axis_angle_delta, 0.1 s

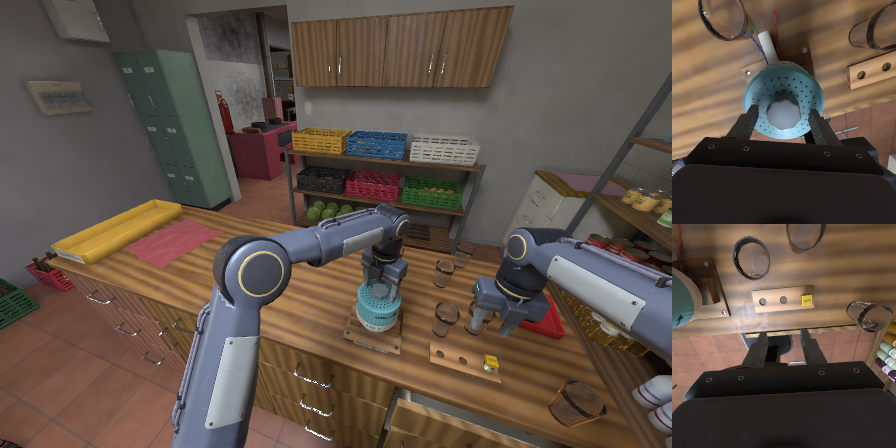R 400 -288 205, 0 0 -100, -18 -98 0, 46. L 503 -53 173, -1 0 -100, -57 -82 1, 72. Base. Camera 61 11 666, 83 11 -54, 13 -99 0

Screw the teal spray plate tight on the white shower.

right position: 0.0 0.0 0.0
left position: 0.0 0.1 1.9; rotation: -0.16 0.02 0.99 1.5
base: 0.0 0.0 0.0
